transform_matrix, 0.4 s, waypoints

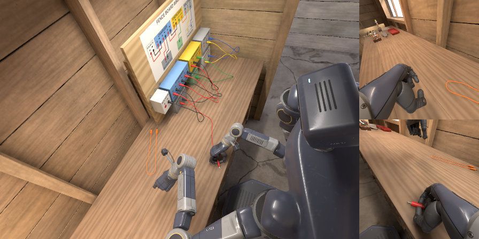R 331 -37 -4, -21 39 -90, 87 49 0, 1, tips 18 34 106, 19 57 108, 7 44 68, -10 40 61, -21 39 55. L 554 198 114, 42 -13 -90, -30 -95 0, 10, tips 18 -29 106, 17 -65 108, 7 -43 74, -10 -40 66, -21 -39 59. Base. Camera 201 355 1047, 37 -46 -81, -89 -43 -16
right matrix: -0.439 0.873 -0.214 0.331 0.783 0.488 0.385 -0.037 0.441 0.002 -0.898 -0.004; gripper: 0.001; thumb: 0.018 0.034 0.106; index: 0.019 0.057 0.108; middle: 0.007 0.044 0.068; ring: -0.010 0.040 0.061; little: -0.021 0.039 0.055
left matrix: 0.857 -0.302 0.418 0.554 -0.270 -0.953 -0.134 0.198 0.439 0.002 -0.899 0.114; gripper: 0.010; thumb: 0.018 -0.029 0.106; index: 0.017 -0.065 0.108; middle: 0.007 -0.043 0.074; ring: -0.010 -0.040 0.066; little: -0.021 -0.039 0.059
base: 0.000 0.000 0.000

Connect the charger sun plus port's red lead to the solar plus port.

right matrix: -0.440 0.873 -0.211 0.330 0.782 0.488 0.388 -0.037 0.442 0.005 -0.897 0.002; thumb: 0.018 0.039 0.104; index: 0.020 0.053 0.105; middle: 0.007 0.044 0.064; ring: -0.010 0.041 0.058; little: -0.021 0.041 0.052
left matrix: 0.856 -0.301 0.419 0.555 -0.268 -0.953 -0.138 0.198 0.441 0.006 -0.897 0.114; gripper: 0.011; index: 0.018 -0.066 0.108; middle: 0.007 -0.044 0.075; ring: -0.010 -0.040 0.065
